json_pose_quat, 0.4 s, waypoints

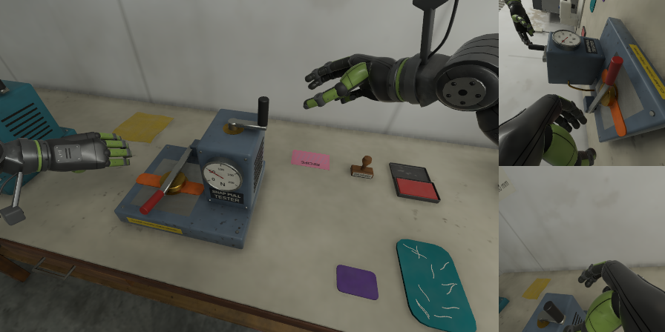R 526 5 345, 0 84 -54, 100 0 0, 70, tips 15 4 125, 24 89 126, 6 90 125, -10 40 67, -22 39 60. L 430 438 157, 69 14 -71, -33 94 -13, 40, tips 15 -19 124, 21 -74 125, 4 -74 125, -13 -75 121, -28 -77 109. Camera 101 21 550, 70 17 -70, 24 -97 0
{"right": {"position": [0.526, 0.005, 0.345], "rotation": [0.340, -0.620, -0.621, -0.340], "gripper": 0.070, "thumb": [0.015, 0.004, 0.125], "index": [0.024, 0.089, 0.126], "middle": [0.006, 0.090, 0.125], "ring": [-0.010, 0.040, 0.067], "little": [-0.022, 0.039, 0.060]}, "left": {"position": [0.430, 0.438, 0.157], "rotation": [0.378, -0.180, 0.908, 0.003], "gripper": 0.040, "thumb": [0.015, -0.019, 0.124], "index": [0.021, -0.074, 0.125], "middle": [0.004, -0.074, 0.125], "ring": [-0.013, -0.075, 0.121], "little": [-0.028, -0.077, 0.109]}}

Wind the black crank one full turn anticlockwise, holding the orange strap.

{"done": true}
